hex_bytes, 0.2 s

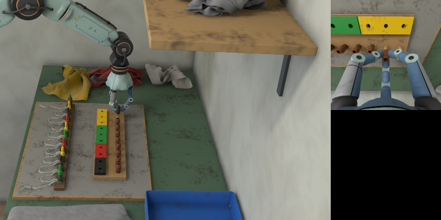R -91 980 1697, 1 100 0, 42 0 91, 10, tips 0 -14 146, 12 7 146, -10 6 146. Base. Camera 1861, 4 50 87, 100 -8 0

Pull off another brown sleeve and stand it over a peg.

7F87FF802800800800FFF800800800800800800800800800800800800
